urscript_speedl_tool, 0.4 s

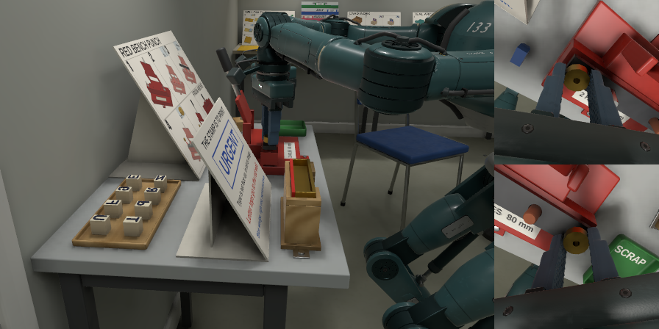R 65 263 976, 1 100 1, -67 0 74, 25. L 50 264 799, -1 100 0, -31 0 95, 25. Base. Camera 1126, 0 38 93, 100 -1 0

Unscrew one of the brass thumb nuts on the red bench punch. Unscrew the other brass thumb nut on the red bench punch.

speedl(in_tool([0.000, -0.002, 0.000, -0.01, 0.00, -2.07]), a=5) # right
rq_move(217) # right
speedl(in_tool([0.000, 0.000, 0.000, 0.00, 0.01, -2.07]), a=5) # left
rq_move(220) # left
set_base([0.000, 0.000, 0.000])
